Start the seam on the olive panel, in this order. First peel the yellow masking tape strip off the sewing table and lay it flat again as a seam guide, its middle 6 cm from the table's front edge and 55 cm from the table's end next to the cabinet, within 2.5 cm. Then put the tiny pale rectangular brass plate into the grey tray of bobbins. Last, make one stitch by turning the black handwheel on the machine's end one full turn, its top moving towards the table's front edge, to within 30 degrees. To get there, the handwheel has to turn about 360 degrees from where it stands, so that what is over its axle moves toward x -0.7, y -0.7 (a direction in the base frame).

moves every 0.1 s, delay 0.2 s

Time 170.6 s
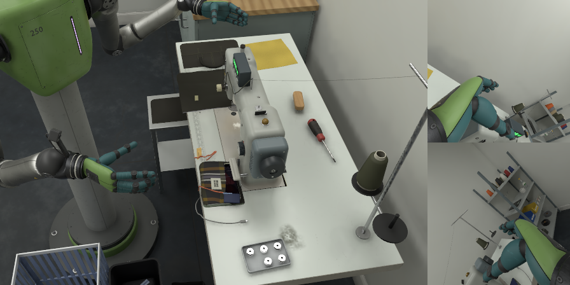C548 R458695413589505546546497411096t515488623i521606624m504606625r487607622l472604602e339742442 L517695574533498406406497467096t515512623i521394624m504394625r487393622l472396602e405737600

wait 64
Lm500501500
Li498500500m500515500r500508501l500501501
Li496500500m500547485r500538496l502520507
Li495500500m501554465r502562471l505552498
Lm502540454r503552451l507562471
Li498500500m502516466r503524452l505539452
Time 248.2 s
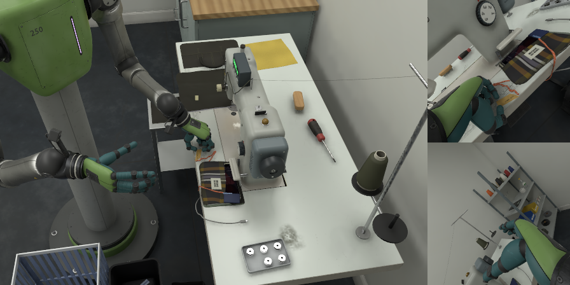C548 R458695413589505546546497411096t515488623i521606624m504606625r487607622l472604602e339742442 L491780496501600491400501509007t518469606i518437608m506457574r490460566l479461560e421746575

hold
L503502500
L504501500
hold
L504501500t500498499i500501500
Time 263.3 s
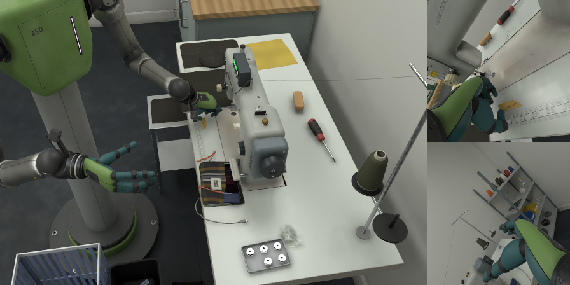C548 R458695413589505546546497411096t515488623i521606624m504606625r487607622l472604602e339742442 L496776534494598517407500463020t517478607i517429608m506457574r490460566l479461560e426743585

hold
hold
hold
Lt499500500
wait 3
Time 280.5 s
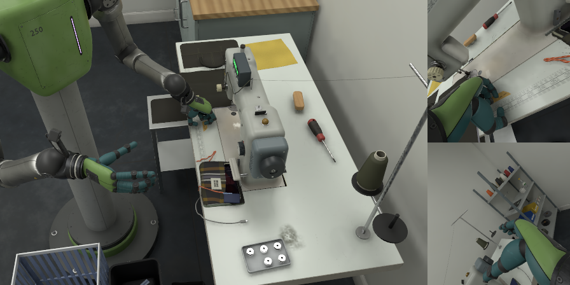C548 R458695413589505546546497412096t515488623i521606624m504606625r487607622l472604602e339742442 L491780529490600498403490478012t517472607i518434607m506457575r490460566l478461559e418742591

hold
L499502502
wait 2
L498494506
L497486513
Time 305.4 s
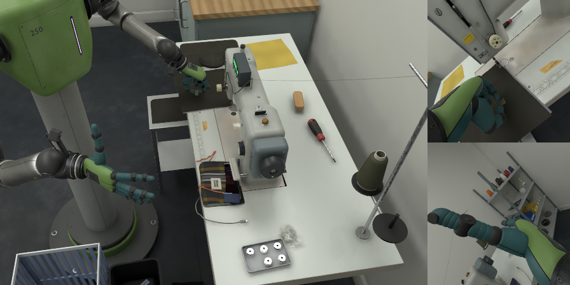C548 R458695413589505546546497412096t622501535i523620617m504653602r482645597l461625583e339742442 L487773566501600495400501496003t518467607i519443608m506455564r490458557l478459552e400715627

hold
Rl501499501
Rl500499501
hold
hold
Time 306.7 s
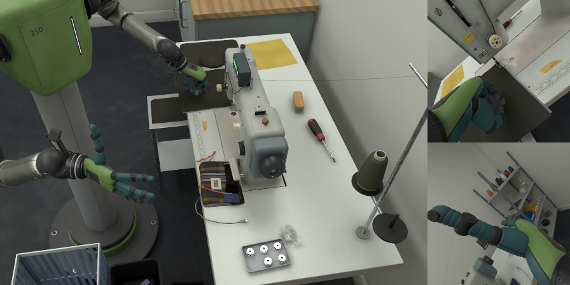C548 R458695413589505546546497411096t622501531i523620617m504653602r482645597l462624585e339742442 L487773566501600495400501496003t518467607i519443608m506455564r490458557l478459552e400715627

hold
hold
hold
hold
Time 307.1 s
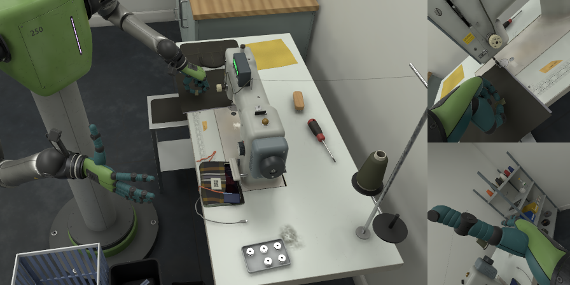C548 R458695413589505546546497411096t622501531i523620617m504653602r482645597l462624585e339742442 L487773566501600495400501496003t518467607i519443608m506455564r490458557l478459552e400715627

hold
hold
hold
hold
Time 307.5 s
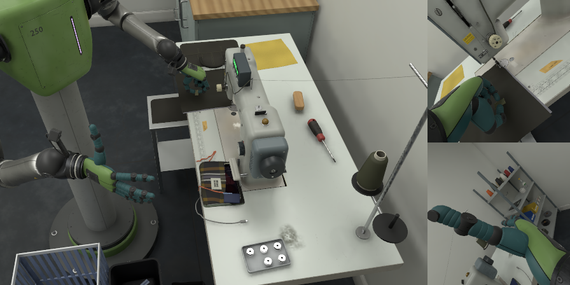C548 R458695413589505546546497411096t622501531i523620617m504653602r482645597l462624585e339742442 L487773566501600495400501496003t518467607i519443608m506455564r490458557l478459552e400715627

hold
hold
hold
hold
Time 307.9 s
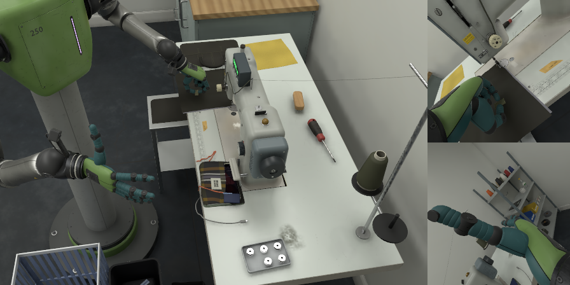C548 R458695413589505546546497411096t622501531i523621617m504653602r482645597l462624585e339742442 L487773566501600495400501496003t518467607i519443608m506455564r490458557l478459552e400715627

hold
hold
hold
hold
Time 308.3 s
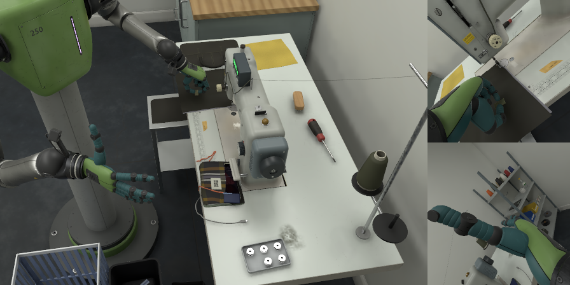C548 R458695413589505546546497411096t622501531i523621617m504653602r482645597l462624585e339742442 L487773566501600495400501496003t518467607i519443608m506455564r490458557l478459552e400715627

hold
hold
hold
hold
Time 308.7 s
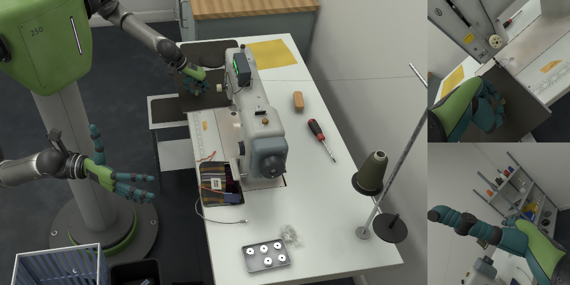C548 R458695413589505546546497411096t622501531i523621617m504653602r482645597l462624585e339742442 L487773566501600495400501496003t518467607i519443608m506455564r490458557l478459552e400715627

hold
hold
hold
hold
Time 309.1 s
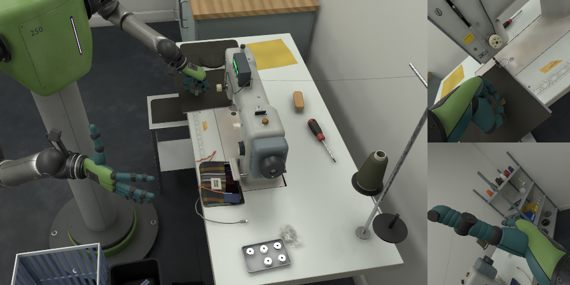C548 R458695413589505546546497411096t622501531i523621617m504653602r482645597l462624585e339742442 L487773566501600495400501496003t518467607i519443608m506455564r490458557l478459552e400715627

hold
hold
hold
hold
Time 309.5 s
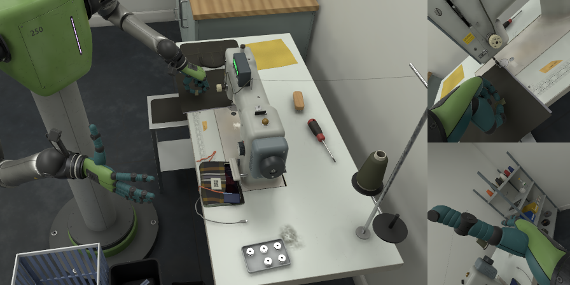C548 R458695413589505546546497411096t622501531i523621617m504653602r482645597l462624585e339742442 L487773566501600495400501496003t518467607i519443608m506455564r490458557l478459552e400715627

hold
hold
hold
hold
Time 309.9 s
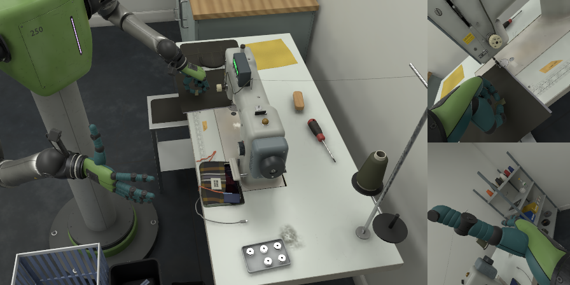C548 R458695413589505546546497411096t622501531i523621617m504653602r482645597l462624585e339742442 L487773566501600495400501496003t518467607i519443608m506455564r490458557l478459552e400715627

hold
hold
hold
hold
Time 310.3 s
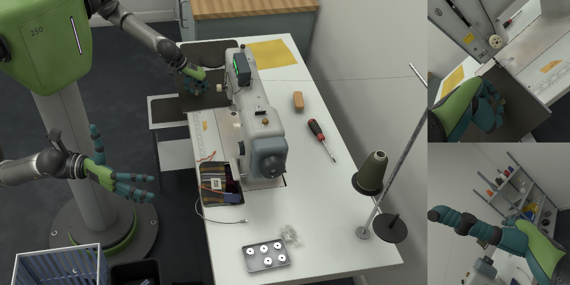C548 R458695413589505546546497411096t622501531i523621617m504653602r482645597l462624585e339742442 L487773566501600495400501496003t518467607i519443608m506455564r490458557l478459552e400715627

hold
hold
hold
R505505498496499503500 L498493494501501496500
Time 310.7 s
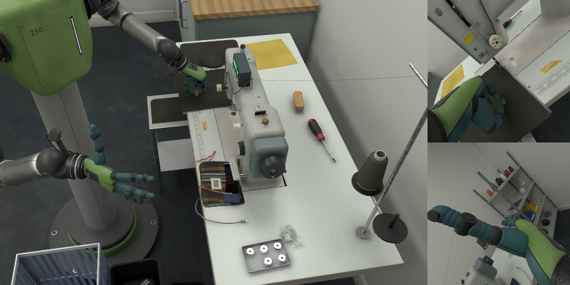C548 R458695413589505546546497411096t622501531i523621617m504653602r482645597l462624585e339742442 L487773566501600495400501496003t518467607i519443608m506455564r490458557l478459552e400715627

R510511497492498506500 L496486487502503492500
R512515496489498509500 L496484482502504491500
R515517496487498510500 L496485480502506490500
R516518495486497511500 L497486476501507490500e495505494
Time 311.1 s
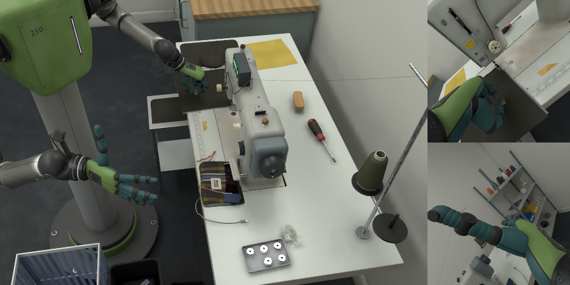C548 R460697412587511547548494413096t622501531i523621617m504653602r482645597l462624585e340741438 L486770563507600496400506498003t518467607i519443608m506455564r490458557l478459552e398716625

R516518495486497511500 L498488474500508491500
R516517496487497510500 L500491472499509492500
R516518496487498511500 L500493471499510492500
R516518495486498511500 L501493470498511492500
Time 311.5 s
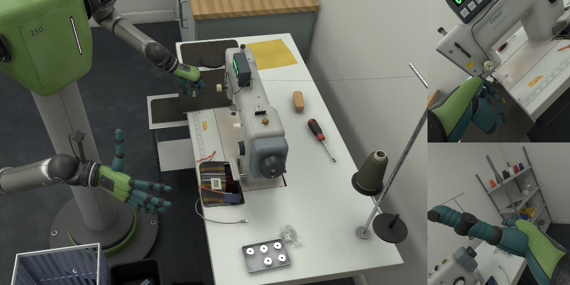C548 R467706410582535546553485417096t622501531i523621617m504653602r482645597l462624585e343736430 L486763553521598497403521508003t518467607i519443608m506455564r490458557l478459552e395718622

R516518496486497510500 L501494471497511493500
R517518496486497511500 L501494470498511493500
R516518496487497511500 L501494471498510493500
R516518497487497510500 L502493470498511493500
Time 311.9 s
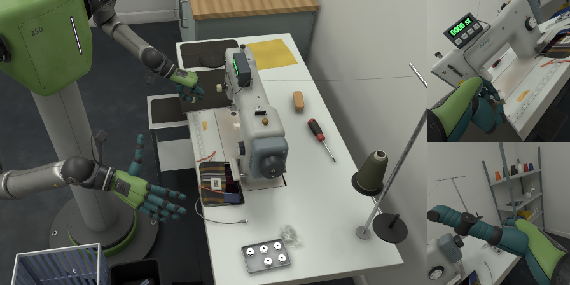C548 R473715408572556540560477423096t622501531i523621617m504653602r482645597l462624585e349732423 L486760540531594490408533523003t518467607i519443608m506455564r490458557l478459552e397722619

R517518497486498510500 L501494470498511493500e516506497
R517518497486498511500 L503494468497511494500e518508495
R517519497486497511500 L504495467497510495500e518511491
R519523496486497510500 L505496466498509495500e520512488
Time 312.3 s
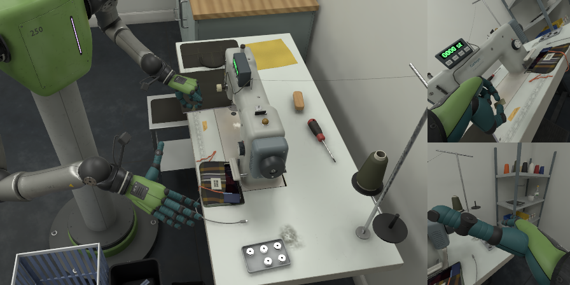C548 R480724406560575529567473431096t622501531i523621617m504653602r482645597l462624585e357728419 L487757526539590482417543536003t518467607i519443608m506455564r490458557l478459552e402725617

R521526496486497510500 L506496465498509495500
R524533496487497510500 L507497465497509496500
R526539494487498510500 L507498466498508497500
R529545494486498511500 L508498465498507498500
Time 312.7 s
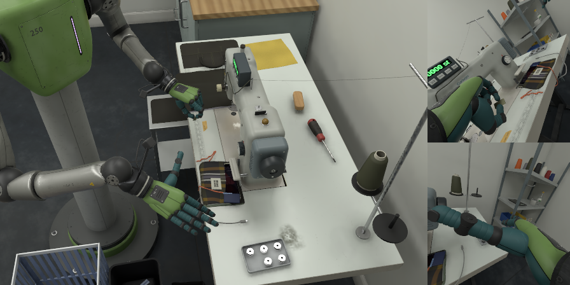C548 R488735404545588515575471441096t622501531i523622617m504653602r482645597l462624585e366724418 L489755510543586473427551546003t518467607i519443608m506455564r490458557l478459552e411731611

R530546494486498510500 L508499466498507498500
R529545494487497509500 L508499468498506498500
R526540494488498508500 L507499472498505498500
R521536495491499506500 L506499475498505499500
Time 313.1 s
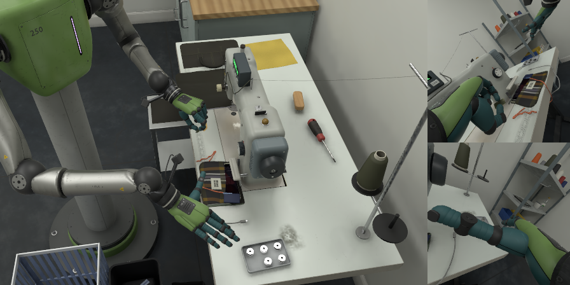C548 R500754400529596498582474449096t622501531i523622616m504653602r482645597l462624585e381720422 L492754495543584465435555552003t518467607i519443608m506455564r490458557l478459552e421736602

R517531496494499504500 L505499478498505499500
R512526496 L505499480499504499500
R508520498499500500500e519487509 L504500484499503499500
R504512499 L502500491
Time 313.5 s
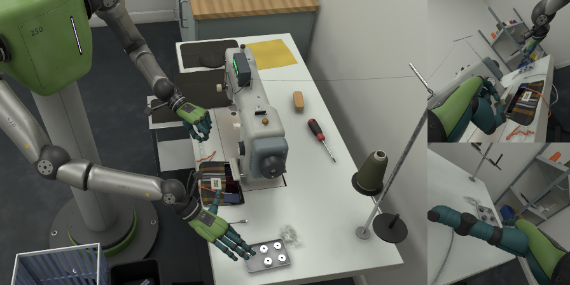C548 R509770397519597485586476455096t622501531i523622616m504653602r482645597l462624585e396714430 L494753483542582460440558556003t518467607i519443608m506455564r490458557l478459552e428739595

R501503499 L500500497500501500500
hold
R500500500
hold
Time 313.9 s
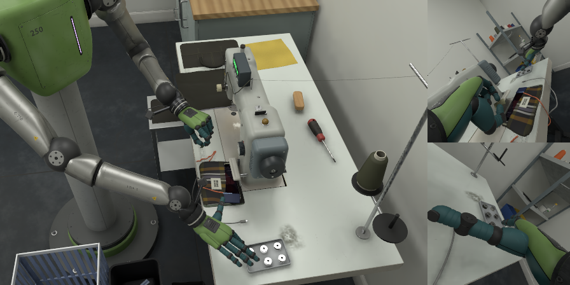C548 R511776396519597485586476455096t622501531i523622616m504653602r482645597l462624585e401711432 L495753478542581459443559557003t518467607i519443608m506455564r490458557l478459552e431739592

hold
hold
hold
hold
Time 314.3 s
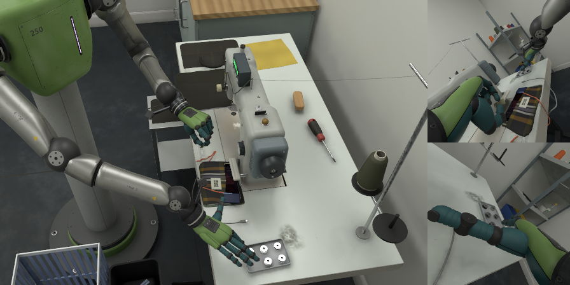C548 R511776396519597485586476455096t622501531i523622616m504653602r482645597l462624585e401711432 L495753478541581458443559557003t518467607i519443608m506455564r490458557l478459552e431739592

hold
hold
R500501500
R500503499
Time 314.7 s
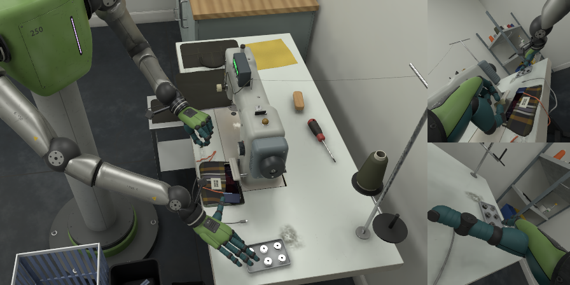C548 R511776396519597485586476455096t622501531i523622616m504653602r482645597l462624585e401711432 L495753478541581458443559557003t518467607i519443608m506455564r490458557l478459552e431739592

R500505499
R500506499e504495500
R500506500e504494499
R500506499e504495501
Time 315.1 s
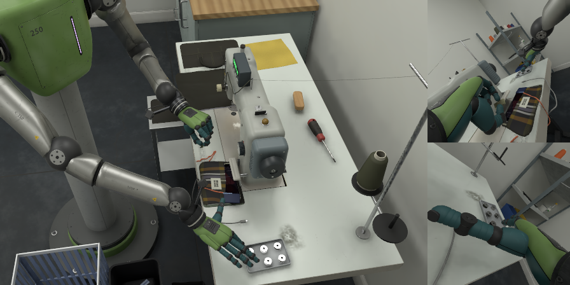C548 R511777396519597485586476455096t622501531i523622616m504653602r482645597l462624585e402710433 L495753478541581459443559557003t518467607i519443608m506455564r490458557l478459552e431739592

R500506500e505496502
R500505500
R500505500
R500505500
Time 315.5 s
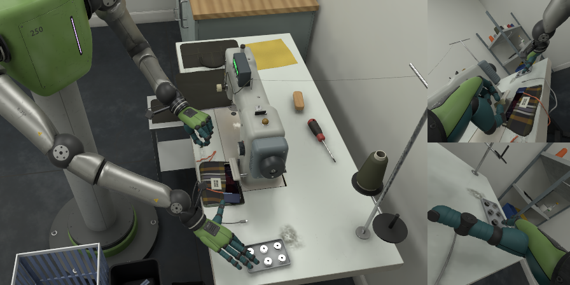C548 R511780396519597485586476455096t622501531i523623616m504653602r482645597l462624585e404708433 L495753478541581459443559557003t518467607i519443608m506455564r490458557l478459552e431739592

R500504500
R500503499
R500503500
R500504500e506494503
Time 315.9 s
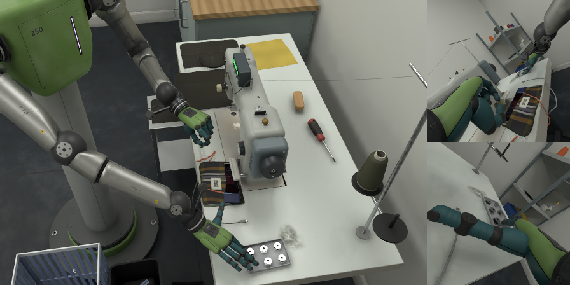C548 R511782396519597485586476455096t622501531i523623616m504653602r482645597l462624585e406707435 L495753478541581459443559557003t518467607i519443608m506455564r490458557l478459552e431739592

R500504500e507493504
R500503500
R500503500i501506496
Ri502507495
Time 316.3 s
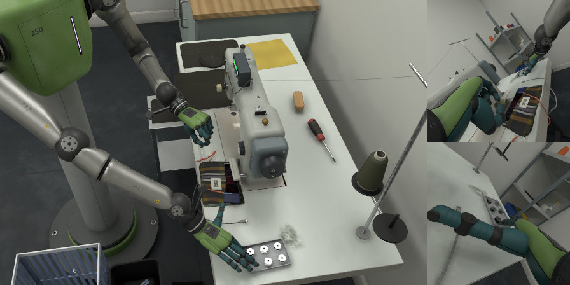C548 R511783396520597485586476455096t622501531i523623615m504653602r482645597l462624585e408705437 L495753478541581459443559557003t518467607i519443608m506455564r490458557l478459552e431739592

R500499501i502506495
Ri501499500
Ri499496503
Ri499497502
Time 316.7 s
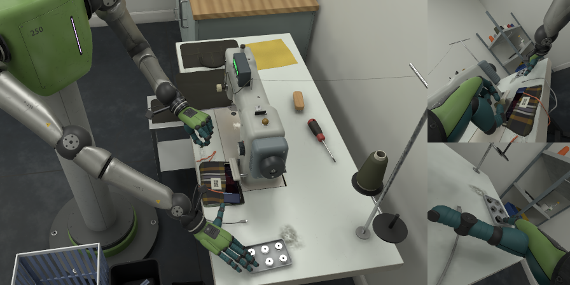C548 R511784396519597485586476455096t622501531i524629611m504653602r482645597l462624585e409705438 L495753478541581458443559557003t518467607i519443608m506455564r490458557l478459552e431739592

hold
Ri499499500
Ri499497501
R500501499i499497502
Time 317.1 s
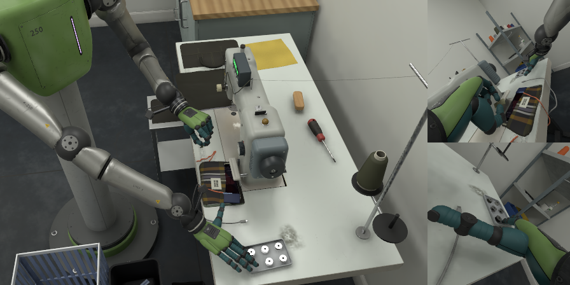C548 R511783396519597485586476455096t622501531i524625614m504653602r482645597l462624585e409705437 L495753478541581459443559557003t518467607i519443608m506455564r490458557l478459552e431739592

R500502500i500497502
R498503501i500493504
R496503502i501493504
R493502503i501493504
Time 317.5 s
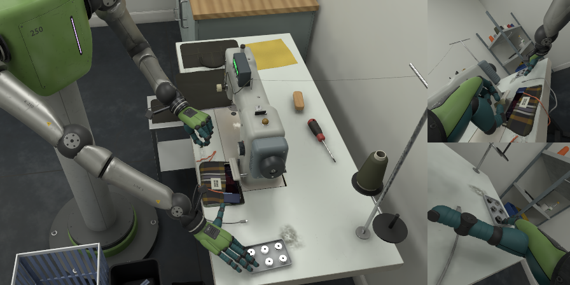C548 R512784396520597485586475455096t622501531i522624615m504653602r482645597l462624585e410704438 L495753478541581459443559557003t518467607i519443608m506455564r490458557l478459552e431739592

R492503504i502493504
R490504505i502493504
R490504506
R492504504i500493504
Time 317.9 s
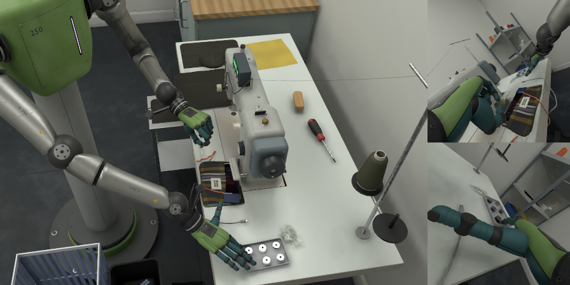C548 R509783397520597484586475455096t622501531i524622616m504653602r482645597l462624585e403709433 L495753478541581458443559557003t518467607i519443608m506455564r490458557l478459552e431739592

Ri499493504
Ri497493504
Ri497494503
Ri497495503
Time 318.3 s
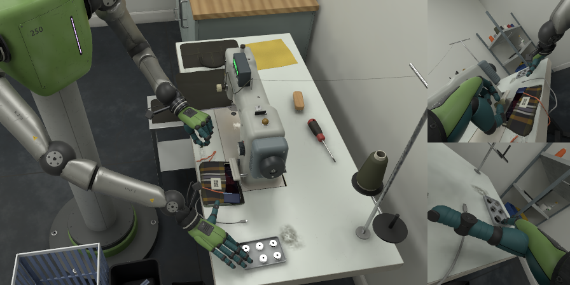C548 R508783398521597484586474456096t622501531i524622616m504653602r482645597l462624585e399712430 L495753478541581458443559557003t518467607i519443608m506455564r490458557l478459552e431739592

Ri498496502
R497504500i499497502
R494505502i501498501
R490506504i503502499
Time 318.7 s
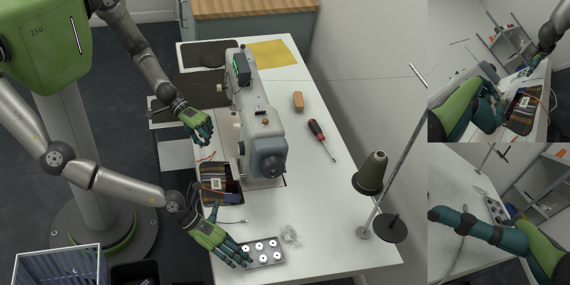C548 R508783399521597484586474456096t622501531i521622616m504653602r482645597l462624585e399712430 L495753478541581458443559557003t518467607i519443608m506455564r490458557l478459552e431739592

R487505507i505505496
R484504508i506506495
R482504510i505506495
R481504511i502506495
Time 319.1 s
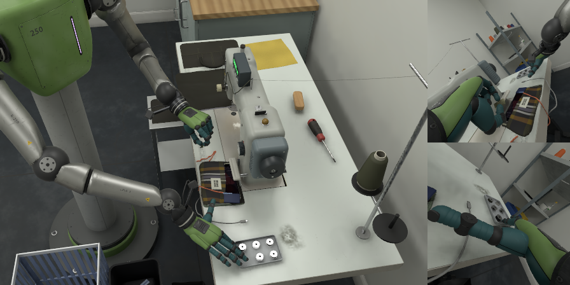C548 R504784401520597484586475456096t622501531i525627613m504653602r482645597l462624585e394714427 L495753478541581458443559557003t518467607i519443608m506456564r490458557l478459552e431739592

R481504511i499505496
R481504511
R482504510i499503497
R484503509i500502498
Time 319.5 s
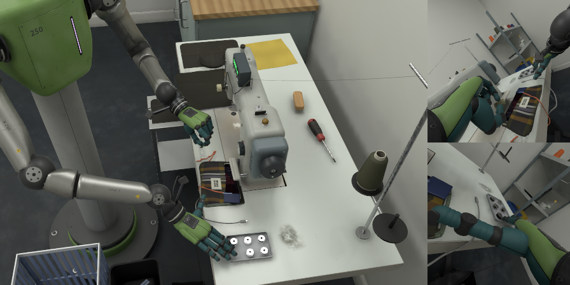C548 R496785405520597484586475455096t622501531i527633608m504653602r482645597l462624585e384720424 L495753478541581458443559557003t518467607i519443608m506455564r490458557l478459552e431739592

R486503508i500502497
R489504507
R492504505
R494503503
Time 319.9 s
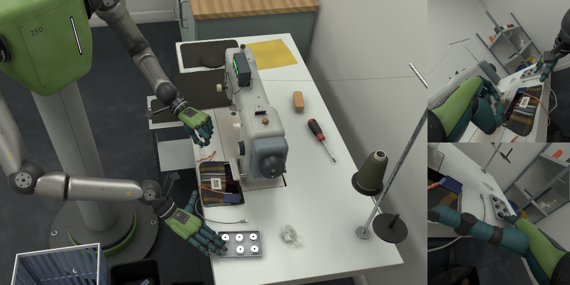C548 R489786409520597484586475455096t622501531i526636606m504653602r482645597l462624585e377723423 L495753478541581458443559557003t518467607i519443608m506455564r490458557l478459552e431739592

hold
hold
hold
hold
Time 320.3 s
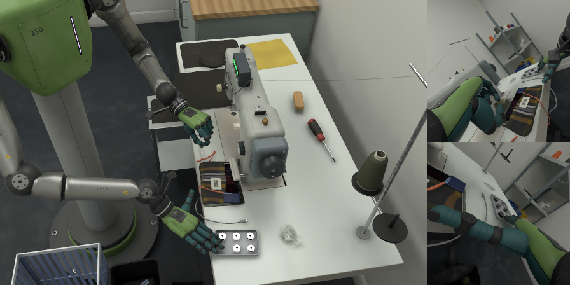C548 R488786411520597484586475456096t622501531i526636605m504653602r482645597l462624585e374724422 L495753478541581458443559557003t518467607i519443608m506455564r490458557l478459552e431739592

hold
hold
hold
hold
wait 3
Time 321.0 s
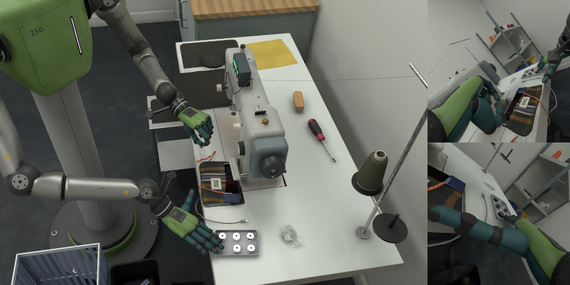C548 R488786411520597484586475456096t622501531i526636605m504653602r482645597l462624585e374724422 L495753478541581458443559557003t518467607i519443608m506455564r490458557l478459552e431739592

hold
hold
hold
hold
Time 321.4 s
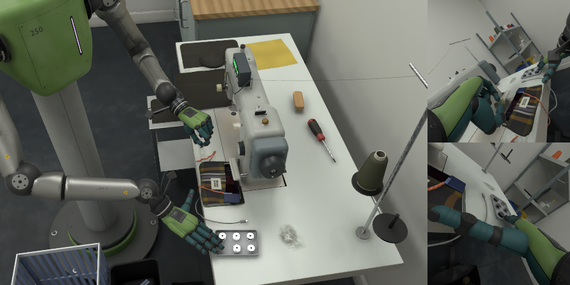C548 R488786411520597484586475456096t622501531i526636605m504653602r482645597l462624585e374724422 L495753478541581458443559557003t518467607i519443608m506455564r490458557l478459552e431739592

hold
hold
hold
hold
hold
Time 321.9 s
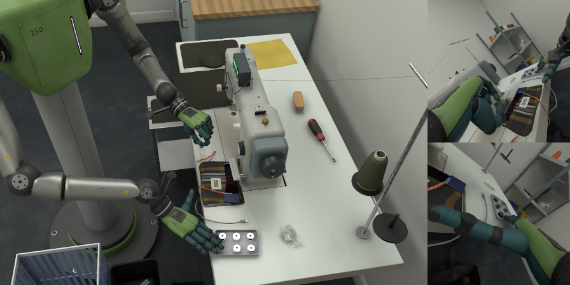C548 R488786411520597484586475456096t622501531i526636605m504653602r482645597l462624585e374724422 L495753478541581458443559557003t518467607i519443608m506455564r490458557l478459552e431739592

hold
hold
hold
hold
